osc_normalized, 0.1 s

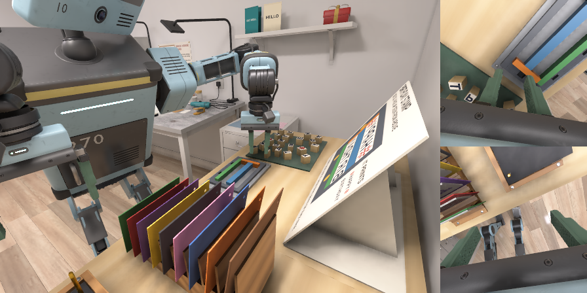R 406 -158 161, -1 0 -100, 0 -100 0, 110. L 398 362 71, -2 -1 -100, -76 -65 2, 35. Base. Camera 785 -124 366, -70 59 -41, 67 74 -7

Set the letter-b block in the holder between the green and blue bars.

[0.000, 0.000, 0.000, 0.000, 0.000, 0.000, -1.00, 0.011, 0.138, 0.002, 0.003, 0.000, 0.268, 0.37, 0.000, 0.000, 0.000]
